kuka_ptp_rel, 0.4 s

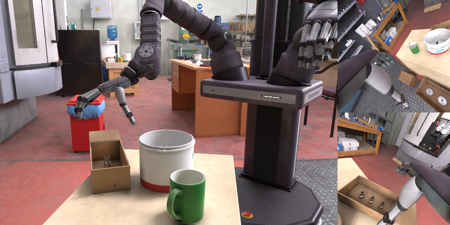R joints 14 50 14 104 -138 41 147, 757 -174 151, 32 13 -94, 82 -53 21, 114, tips 15 -39 128, 21 124 131, 4 123 131, -13 125 127, -30 125 109. L joints -11 -4 -16 131 -47 19 28, 513 326 333, 0 0 -100, -100 0 0, 114, tips 15 24 137, 21 -109 141, 4 -109 141, -13 -110 136, -28 -111 118. Torso joints 414. Camera 1304 520 389, -75 -62 -24, -64 77 0

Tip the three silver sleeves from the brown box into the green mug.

R: PTP_REL {A1 0.15, A2 2.57, A3 0.09, A4 -2.13, A5 -1.25, A6 0.62, A7 0.85}
L: PTP_REL {A1 0.14, A2 -0.73, A3 -1.20, A4 -0.47, A5 3.11, A6 0.28, A7 -4.38}
